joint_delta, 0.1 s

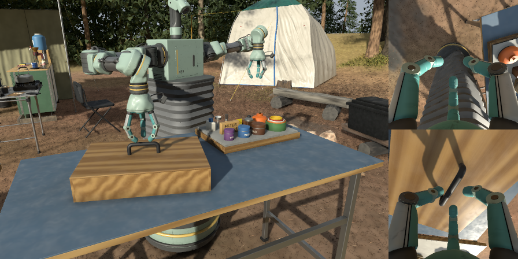R joints 92 73 -91 80 -125 110 -171, 456 -557 149, 0 0 -100, 79 -62 0, 40, tips 0 -28 146, 24 14 146, -24 14 147. L joints 128 83 -109 132 -118 126 -2, 304 384 243, 0 0 -100, 99 -14 0, 42, tips 0 29 147, 25 -14 147, -26 -15 147. Torso joints 356. Base. Camera 1194 -1056 462, -67 67 -32, 72 70 -2

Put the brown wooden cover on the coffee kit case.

R452499506497522442527501t500500500i500500500m500500500 L500500500500500500500501t500500500i500500500m500500500 B500500500
